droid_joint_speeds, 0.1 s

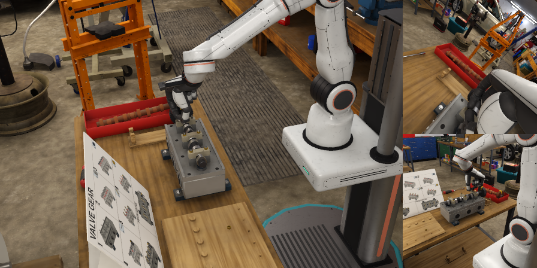R joints -4 4 113 -62 74 81, 558 -96 155, 1 0 -100, 21 -98 0, 0, tips 25 55 155, 26 79 157, 9 63 89, -15 61 80, -31 59 73. Torso joints 472. Base. Camera 758 1172 958, -17 -81 -56, -97 24 -5

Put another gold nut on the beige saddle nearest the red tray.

[0.02, 0.60, -0.77, -0.03, 1.32, 0.63, 1.00, 0.000, 0.000, 0.000, 0.000, 0.000, 0.000, 0.000, 0.000, 0.000, 0.000, 0.000, 0.000, 0.000, 0.000, 0.000, 0.000, 0.000, 0.000, 0.00]
